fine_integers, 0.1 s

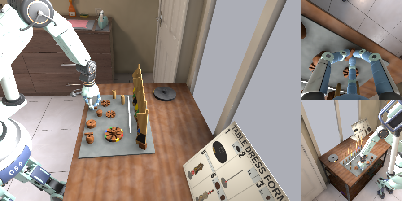R 164 417 23, 0 0 -100, -37 93 0, 9, tips 0 -14 147, 9 8 145, -9 8 146. Base. Camera 644 -310 717, -16 78 -61, 97 25 7
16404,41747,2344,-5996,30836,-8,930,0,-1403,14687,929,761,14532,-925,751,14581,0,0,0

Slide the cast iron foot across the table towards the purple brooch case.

16397,41748,2357,-5994,30836,-8,2019,0,1348,12818,-1673,-1199,12402,1700,-1204,12326,-1,2,0
